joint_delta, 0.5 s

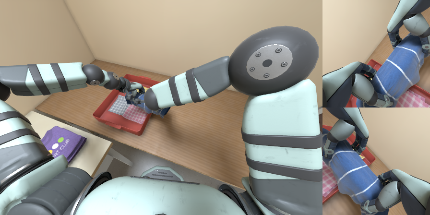R joints 137 -12 55 108 54 1 40, 463 51 170, 2 12 -99, 98 -20 0, 58, tips 13 4 105, 17 80 107, 4 69 106, -10 69 102. L joints 132 46 43 114 31 -3 -49, 510 161 172, -6 -11 -99, -87 48 -1, 51, tips 14 2 104, 17 -62 105, 3 -61 105, -11 -59 102. Torso joints 715. Base. Head 5 55. Camera 128 8 637, 57 5 -82, 9 -100 0

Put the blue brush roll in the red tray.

R503506501510500504503485t500510500i500500500m500493498r500500500 L502496502505503504506485t499487501i500508498m500504499r500501500 B553592564
